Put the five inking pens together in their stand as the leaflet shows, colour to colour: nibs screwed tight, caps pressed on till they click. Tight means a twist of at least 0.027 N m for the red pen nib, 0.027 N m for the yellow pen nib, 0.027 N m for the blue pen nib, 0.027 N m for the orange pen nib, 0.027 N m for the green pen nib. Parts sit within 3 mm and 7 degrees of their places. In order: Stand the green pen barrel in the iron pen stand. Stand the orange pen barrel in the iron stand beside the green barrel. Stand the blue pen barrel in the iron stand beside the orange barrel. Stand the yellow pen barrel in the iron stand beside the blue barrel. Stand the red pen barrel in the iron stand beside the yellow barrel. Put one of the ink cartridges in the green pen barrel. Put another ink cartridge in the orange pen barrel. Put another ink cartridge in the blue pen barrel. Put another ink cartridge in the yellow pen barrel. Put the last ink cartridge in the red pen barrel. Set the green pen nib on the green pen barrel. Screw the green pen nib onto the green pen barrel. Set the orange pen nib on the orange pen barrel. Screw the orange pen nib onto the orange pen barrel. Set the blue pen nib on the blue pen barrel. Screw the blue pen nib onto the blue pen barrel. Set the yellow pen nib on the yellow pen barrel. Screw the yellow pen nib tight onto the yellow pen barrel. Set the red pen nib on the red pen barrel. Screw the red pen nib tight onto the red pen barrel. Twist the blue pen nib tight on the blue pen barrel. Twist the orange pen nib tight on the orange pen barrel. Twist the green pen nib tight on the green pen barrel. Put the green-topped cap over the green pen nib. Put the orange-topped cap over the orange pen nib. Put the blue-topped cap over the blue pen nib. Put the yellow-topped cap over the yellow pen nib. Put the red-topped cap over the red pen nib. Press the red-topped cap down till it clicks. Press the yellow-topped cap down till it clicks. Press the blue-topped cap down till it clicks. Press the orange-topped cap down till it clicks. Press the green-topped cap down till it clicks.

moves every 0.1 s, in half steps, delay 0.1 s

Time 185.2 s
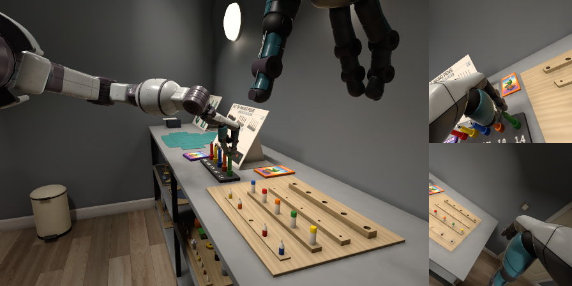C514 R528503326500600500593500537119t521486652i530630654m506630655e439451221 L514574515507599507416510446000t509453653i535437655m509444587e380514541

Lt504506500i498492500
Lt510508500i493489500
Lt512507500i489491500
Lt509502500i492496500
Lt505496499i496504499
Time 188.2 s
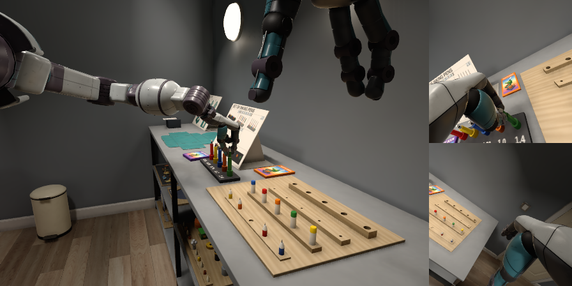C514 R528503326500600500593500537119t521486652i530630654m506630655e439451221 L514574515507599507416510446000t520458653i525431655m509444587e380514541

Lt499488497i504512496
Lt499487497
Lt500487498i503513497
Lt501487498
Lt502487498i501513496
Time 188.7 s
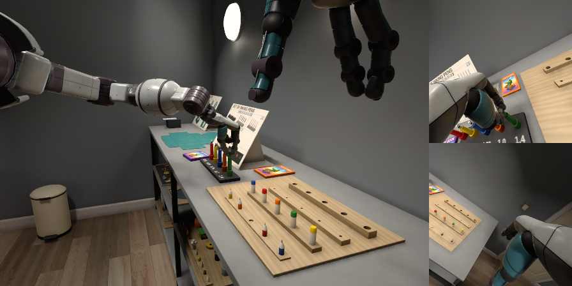C514 R528503326500600500593500537119t521486652i530630654m506630655e439451221 L514574515507599507416510446000t515455653i531433656m509444587e380514541

Lt497497500i502503499
Lt496500500i504500500
Lt496502500i504498500
Lt499504500i501496500
Lt505507500i496493500
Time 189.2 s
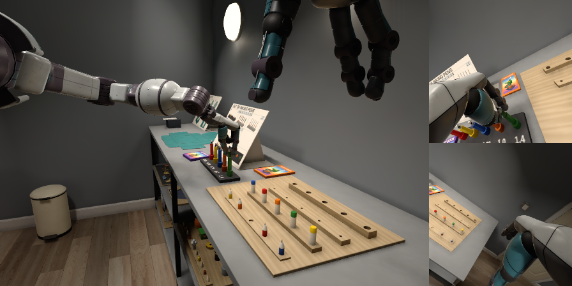C514 R529503327500600500593500537119t521486652i530630654m506630655e439451221 L514575515507599507416510446000t508453653i537435655m509444587e380514541

Lt511508500i491492500
Lt512506500i489494500
Lt508501499i492499499
Lt504494499i497506499
Lt503489498i501512498
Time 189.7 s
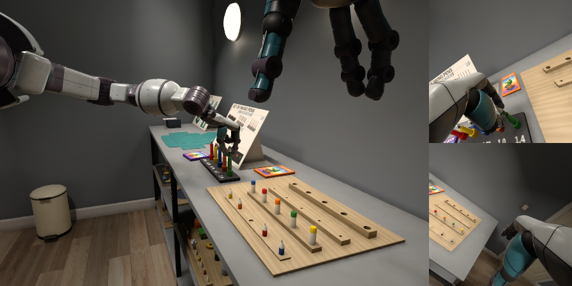C514 R529503326500600500593500537119t521486652i530630654m506630655e439451221 L514575515507599507416510446004t521461653i524428655m509444587e380514541

Lt502488498i502512498
Lt499489498i502512497
Lt498489497
Li503512496
Lt499488497
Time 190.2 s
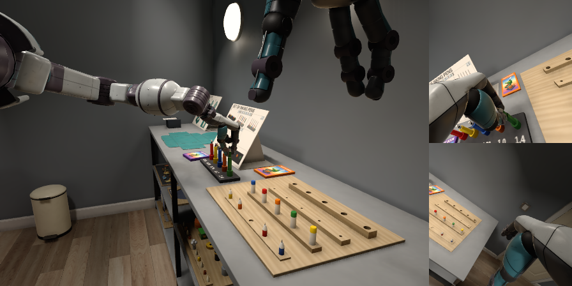C514 R528503326500600500593500537119t521486652i530630654m506630655e439451221 L514574515507599507416510446000t520457653i525431656m509444587e380514541

Lt499487497i504512496
Li503513496
Lt500486497i503513496
Lt501487498i501513496
Lt502487498i500513496
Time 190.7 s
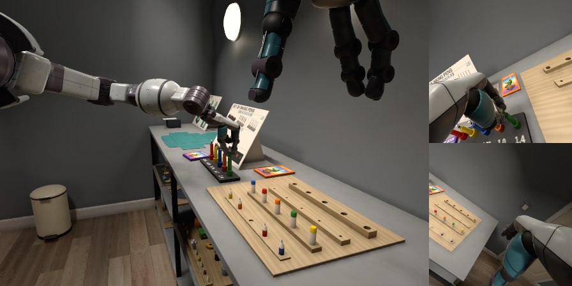C514 R528503326500600500593500537119t521486652i530630654m506630655e439451221 L514574515507599507416510446000t514455653i532434656m509444587e380514541

Lt497499500i503501500
Lt496502500i505498500
Lt497503500i503497500
Lt502506500i498494500
Lt508508500i492493500
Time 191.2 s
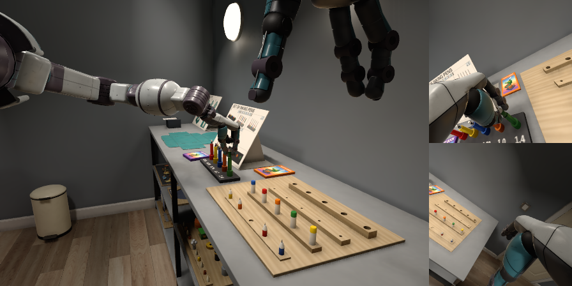C514 R529503327500600500593500537119t521486652i530630654m506630655e439451221 L514575515507599507416510446000t508454653i537434655m509444587e380514541

Lt512507500i489493500
Lt510503500i491497500
Lt506497499i496503499
Lt503491498i500510498
Lt502487497i501513497
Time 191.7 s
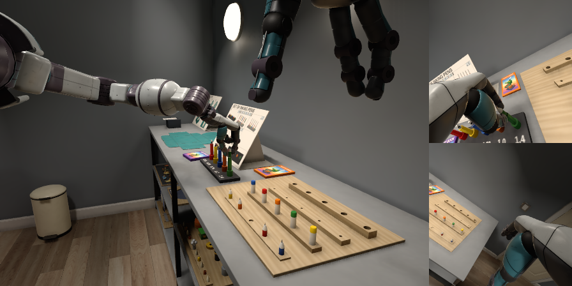C514 R529503326500600500593500537119t521486652i530630654m506630655e439451221 L514575515507599507416510446002t522459652i525429655m509444587e380514541

Lt499489498
Li502511497
Lt499489497
Lt499488497i504512496
Lt498487497
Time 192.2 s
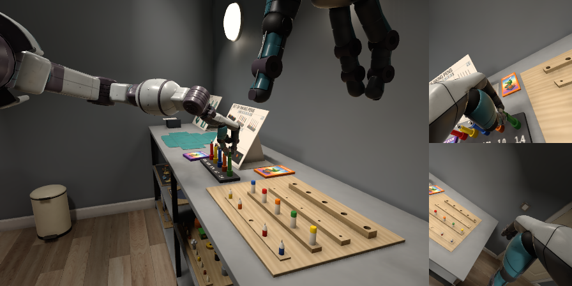C514 R528503326500600500593500537119t521486652i530630654m506630655e439451221 L514574515507599507416510446000t520458653i525431655m509444587e380514541

Li504513496
Lt499486498
Li502513497
Lt502487498i500513496
Lt498498500i503502500
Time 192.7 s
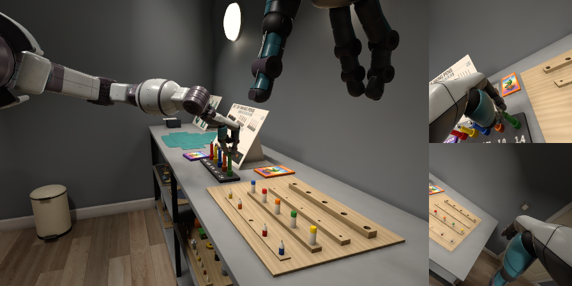C514 R528503326500600500593500537119t521486652i530630654m506630655e439451221 L514574515507599507416510446000t512453653i532435656m509444587e380514541

Lt496501500i504499500
Lt497502500i504498500
Lt500504500i500496500
Lt506507500i496490500
Lt511508500i491488500
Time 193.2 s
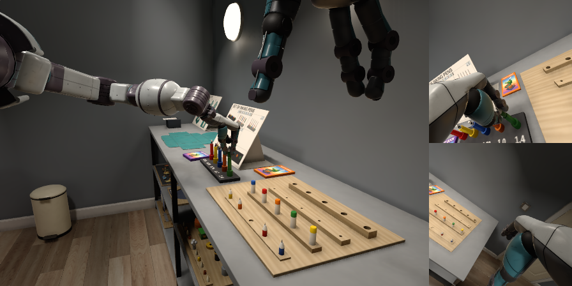C514 R529503327500600500593500537119t521486652i530630654m506630655e439451221 L514575515507599507416510446000t509455653i534438655m509444587e380514541

Lt512506500i490492499
Lt508500499i494499499
Lt504493499i498507499
Lt502488498i501512498
Lt499488498i502512498
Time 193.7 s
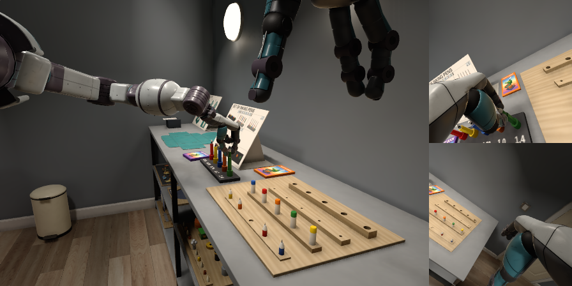C514 R529503326500600500593500537119t521486652i530630654m506630655e439451221 L514575515507599507416510446001t522459653i524430655m509444587e380514541

L500502500i502511497
Lt498489497i502511496
Lt499488497i503512496
Lt499488497i504512496
Lt499487497
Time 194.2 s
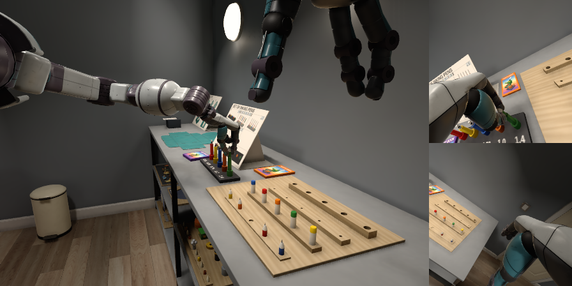C514 R528503326500600500593500537119t521486652i530630654m506630655e439451221 L514575515507599507416510446000t518457653i526432655m509444587e380514541

Lt500487497i503513496
Lt501486498
Lt502487498i501513496
Lt497497500i502503500
Lt497500500i504500500
